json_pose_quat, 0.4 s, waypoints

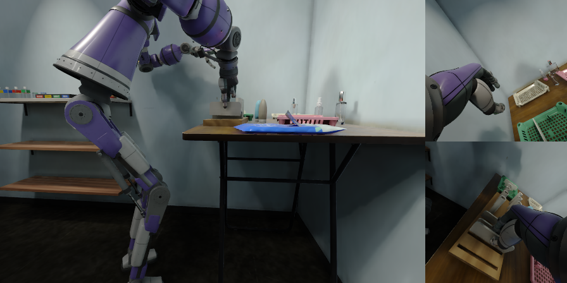R 320 -245 827, 0 0 -100, 58 81 0, 0, tips 16 38 124, 24 54 125, 8 53 125, -10 41 57. L 517 231 1090, 50 -29 -82, -71 41 -58, 40, tips 15 -20 124, 24 -75 125, 6 -75 125, -10 -40 66. Base. Camera -24 -887 806, 41 90 -16, 91 -41 0
{"right": {"position": [0.320, -0.245, 0.827], "rotation": [0.001, 0.306, 0.952, 0.001], "gripper": 0.000, "thumb": [0.016, 0.038, 0.124], "index": [0.024, 0.054, 0.125], "middle": [0.008, 0.053, 0.125], "ring": [-0.010, 0.041, 0.057]}, "left": {"position": [0.517, 0.231, 1.090], "rotation": [0.150, -0.476, 0.826, -0.262], "gripper": 0.040, "thumb": [0.015, -0.020, 0.124], "index": [0.024, -0.075, 0.125], "middle": [0.006, -0.075, 0.125], "ring": [-0.010, -0.040, 0.066]}, "base": [0.000, 0.000, 0.000]}

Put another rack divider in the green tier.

{"right": {"position": [0.355, -0.199, 0.891], "rotation": [-0.001, 0.296, 0.955, 0.000], "gripper": 0.001, "thumb": [0.017, 0.056, 0.117], "index": [0.022, 0.045, 0.121], "middle": [0.006, 0.044, 0.120], "ring": [-0.010, 0.042, 0.056]}, "left": {"position": [0.518, 0.231, 1.090], "middle": [0.006, -0.074, 0.125]}}
